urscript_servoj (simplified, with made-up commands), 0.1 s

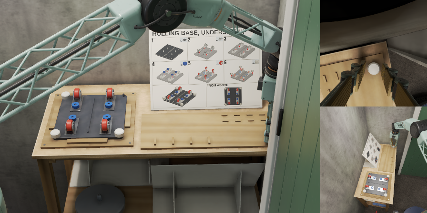R joints 65 65 58 0 57 45, 469 -925 42, 0 1 -100, -94 34 0, 44. Torso joints 145. Base. Camera -916 -569 1145, 81 1 -58, 0 -100 -2
servoj([1.1280, 1.1396, 1.0187, 0.0018, 0.9885, 0.7917])
rq_move(191)
set_torso([0.145])
set_base([0.000, 0.000, 0.0000])

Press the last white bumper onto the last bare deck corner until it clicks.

servoj([1.1280, 1.1437, 1.0243, 0.0020, 0.9744, 0.7916])
set_base([0.000, 0.000, 0.0001])
